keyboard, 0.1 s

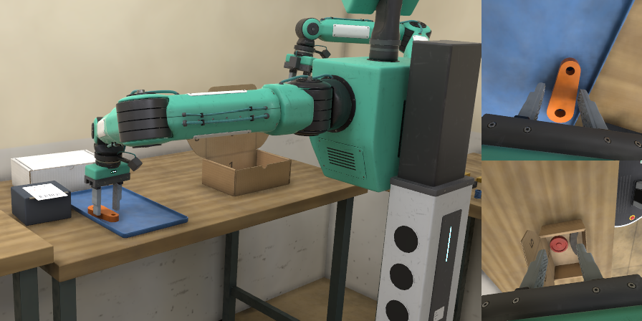R 195 287 2001, -14 98 -11, 66 1 -75, 44. L -326 542 1518, -5 100 4, -66 0 -75, 50. Base. Camera 571, 1 25 97, 100 -5 0

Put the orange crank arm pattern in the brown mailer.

L> d1 f2 w1
